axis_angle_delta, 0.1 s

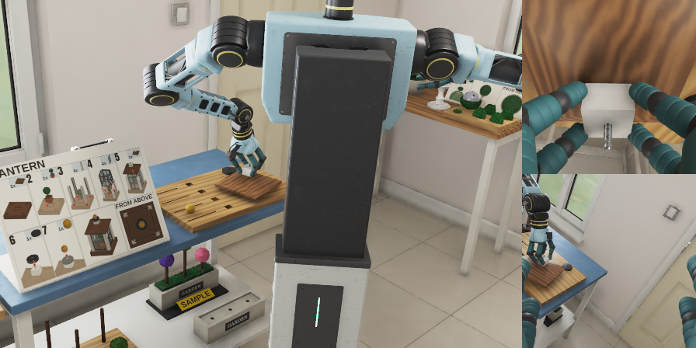R 491 -314 446, 30 95 -12, 88 -22 43, 112, tips 19 -66 131, 19 66 131, -19 66 131, -19 -66 131. L 471 194 95, 29 -17 -94, 50 86 0, 29, tips 19 22 130, 19 -24 131, -19 -24 131, -19 22 131. Base. Camera -1341 139 879, 91 1 -41, 3 -100 5

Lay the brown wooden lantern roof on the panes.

right position: 0.0 0.0 0.0
left position: -0.5 1.7 4.7; rotation: 0.06 0.06 -1.00 1.2; gripper: 1.5; thumb: 0.0 -2.0 -0.8; index: 0.0 3.2 -1.5; middle: 0.0 3.2 -1.5; ring: 0.0 -3.0 -1.4
base: 0.0 0.0 0.0
